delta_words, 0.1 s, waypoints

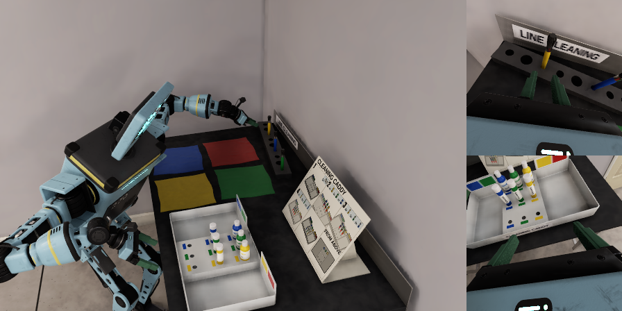R -291 1063 1085, 76 63 13, 17 0 -99, 110. L 97 1102 2111, 77 57 27, 33 1 -94, 28. Base. Camera 1216, -1 53 85, 100 2 0

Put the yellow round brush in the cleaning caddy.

R right 0 tipaway 0 L right 26 down 21 away 10 B500500500
